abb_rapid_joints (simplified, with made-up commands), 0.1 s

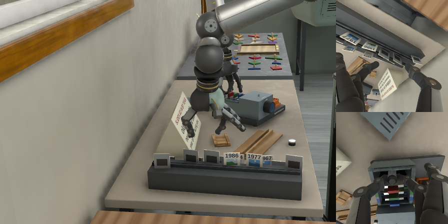R joints 89 29 -126 118 -57 -16 -50, 377 -143 91, -1 -1 -100, -72 -70 1, 14, tips 0 -16 144, 23 79 145, 0 15 146, -23 79 145. L joints 97 59 -121 65 -64 29 -75, 558 491 194, 3 -27 -96, 99 10 0, 59, tips 0 39 145, 23 -102 129, 0 -37 146, -23 -102 129. Torso joints 843. Base. Camera 733 1723 702, -6 -94 -34, -100 8 -6
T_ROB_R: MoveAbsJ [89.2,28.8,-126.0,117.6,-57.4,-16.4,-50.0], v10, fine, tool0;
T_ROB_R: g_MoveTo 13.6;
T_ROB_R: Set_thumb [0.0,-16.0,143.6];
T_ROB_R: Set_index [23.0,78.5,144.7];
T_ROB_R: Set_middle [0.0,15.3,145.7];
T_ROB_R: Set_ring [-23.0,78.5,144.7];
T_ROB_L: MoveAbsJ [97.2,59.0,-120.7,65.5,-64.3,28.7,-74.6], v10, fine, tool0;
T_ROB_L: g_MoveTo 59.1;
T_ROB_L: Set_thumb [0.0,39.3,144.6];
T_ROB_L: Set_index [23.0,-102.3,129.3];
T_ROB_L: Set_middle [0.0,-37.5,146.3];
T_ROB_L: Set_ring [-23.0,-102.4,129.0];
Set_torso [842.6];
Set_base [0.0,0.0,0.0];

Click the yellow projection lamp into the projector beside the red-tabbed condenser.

T_ROB_R: MoveAbsJ [88.1,28.7,-126.4,116.3,-56.6,-16.8,-51.1], v60, fine, tool0;
T_ROB_R: g_MoveTo 0.6;
T_ROB_R: Set_thumb [0.0,8.9,131.2];
T_ROB_R: Set_index [23.0,78.5,144.4];
T_ROB_R: Set_middle [0.0,-22.5,123.1];
T_ROB_R: Set_ring [-23.0,78.5,144.4];
T_ROB_L: MoveAbsJ [97.1,58.7,-120.7,65.1,-64.3,28.8,-74.6], v20, fine, tool0;
T_ROB_L: g_MoveTo 59.8;
T_ROB_L: Set_thumb [0.0,39.7,144.6];
T_ROB_L: Set_middle [0.0,-37.8,146.4];
T_ROB_L: Set_ring [-23.0,-102.7,128.7];
Set_base [-0.1,0.0,0.0];
